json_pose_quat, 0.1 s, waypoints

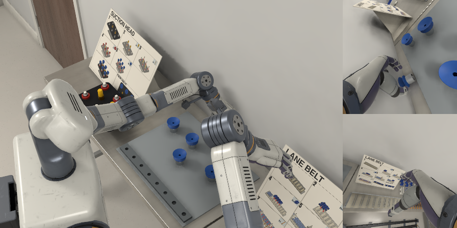R 499 -117 519, 0 0 -100, 100 0 0, 96, tips 15 -12 123, 21 106 124, 4 106 125, -13 107 122, -28 104 102. L 643 438 64, 21 9 -97, -39 92 0, 56, tips 15 -11 124, 23 -82 125, 6 -82 125, -10 -40 66, -21 -39 59. Base. Camera 122 -775 1445, 18 69 -70, 96 -28 -3
{"right": {"position": [0.499, -0.117, 0.519], "rotation": [0.000, 0.707, 0.707, 0.000], "gripper": 0.096, "thumb": [0.015, -0.012, 0.123], "index": [0.021, 0.106, 0.124], "middle": [0.004, 0.106, 0.125], "ring": [-0.013, 0.107, 0.122], "little": [-0.028, 0.104, 0.102]}, "left": {"position": [0.643, 0.438, 0.064], "rotation": [0.114, -0.197, 0.973, 0.021], "gripper": 0.056, "thumb": [0.015, -0.011, 0.124], "index": [0.023, -0.082, 0.125], "middle": [0.006, -0.082, 0.125], "ring": [-0.010, -0.040, 0.066], "little": [-0.021, -0.039, 0.059]}, "base": [0.000, 0.000, 0.000]}

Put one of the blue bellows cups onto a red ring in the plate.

{"right": {"position": [0.500, -0.117, 0.518]}, "left": {"position": [0.642, 0.439, 0.045], "rotation": [0.113, -0.200, 0.973, 0.022], "thumb": [0.015, -0.011, 0.125], "little": [-0.021, -0.039, 0.060]}}
